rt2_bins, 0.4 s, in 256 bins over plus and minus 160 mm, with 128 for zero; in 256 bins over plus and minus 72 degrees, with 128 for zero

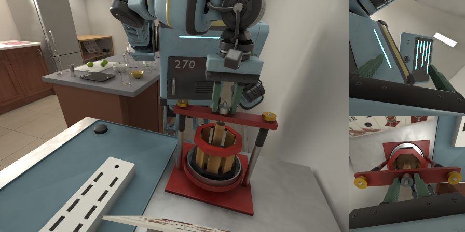R 526 -3 1146, 0 0 -100, -17 -98 0, 35. L 193 113 1234, -18 -58 79, 58 59 56, 110. Base. Camera 897 -156 1337, -86 7 -50, 6 100 3

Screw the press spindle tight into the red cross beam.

0 128 129 128 127 128 211 174 128 128 128 128 128 128 0 128 128 128
